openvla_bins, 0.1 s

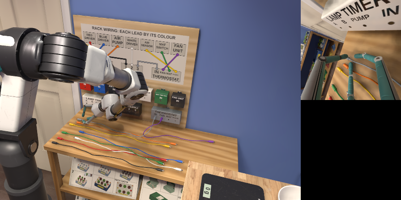R -399 112 1492, -66 35 67, 53 85 7, 25, tips 0 -18 199, 17 10 199, -16 9 199. Base. Camera 1629, 4 -87 -50

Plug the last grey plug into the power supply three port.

127 129 128 127 128 127 24 128 129 128 127 127 128 129 127 128 128 128 128
